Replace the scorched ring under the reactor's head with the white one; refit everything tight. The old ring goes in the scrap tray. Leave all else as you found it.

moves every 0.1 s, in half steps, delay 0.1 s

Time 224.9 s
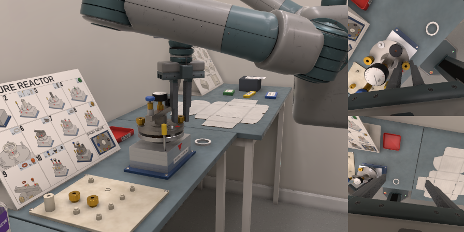C516 R494516565500600500542500591128e564466610 L504574495497600500588503548024e472491419

L503498500505356503500
L503498500504356501500e507478505
L503498500504356501500
L503498500504354501500
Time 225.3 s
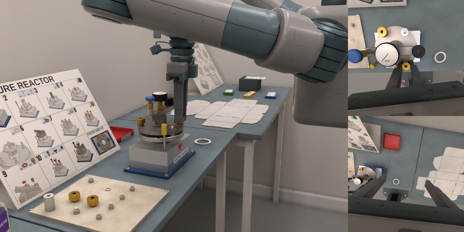C516 R494516565500600500542500591128e564466610 L504574495497600499522501598024e473488420

L503498500506354502500e504484501
L503498500506354502500
L503498500506356502500e507480500
L503498500508356503500
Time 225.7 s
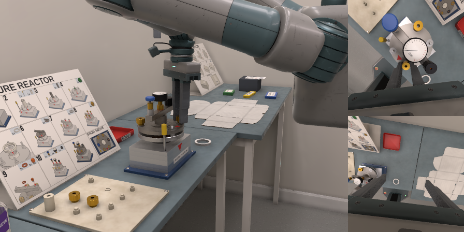C516 R494516565500600500542500591128e564466610 L504574495497600498440499580024e474484421

L503498500508356503500e508478499
L503498500508354503500
L503498500508354503500e509478501
L503498500507356505500
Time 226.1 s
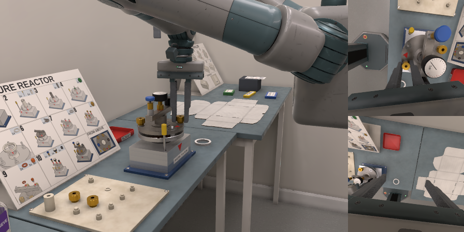C516 R494516565500600500542500591128e564466610 L504573495498600499400498507024e475481421

L503498500505356503500e510474507
L503498500505356503500
L503498500505356503500
L503498500505356503500e510474510
